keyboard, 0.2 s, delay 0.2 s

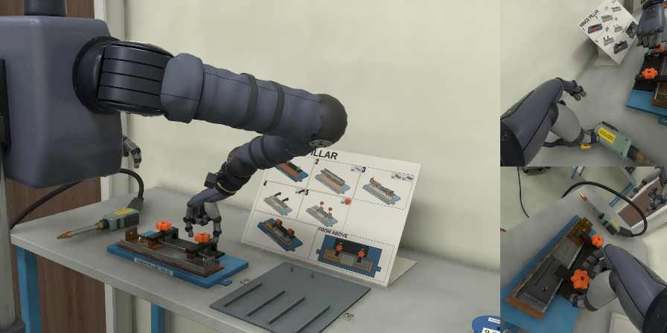R -103 467 1238, 1 100 0, -85 1 53, 38, tips 15 10 124, 15 83 125, 7 43 74, -10 40 66, -21 40 59. L -359 366 1491, 27 96 -10, -94 24 -22, 74, tips 15 -2 125, 23 -91 125, 7 -91 125, -10 -40 66, -22 -39 59. Base. Camera 535, 1 23 97, 100 -3 0

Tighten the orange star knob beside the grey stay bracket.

R> s1 q7 x11 thumb 0 2 0 index 1 -4 0
